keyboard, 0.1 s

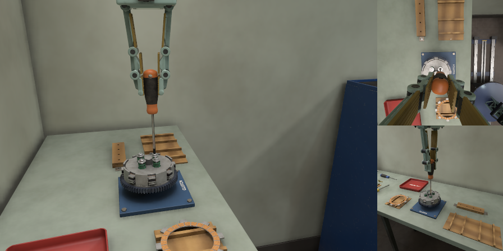R -86 127 671, 0 100 0, 100 0 8, 31. Base. Camera 395, 0 32 95, 100 0 0

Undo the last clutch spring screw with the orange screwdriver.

> x9
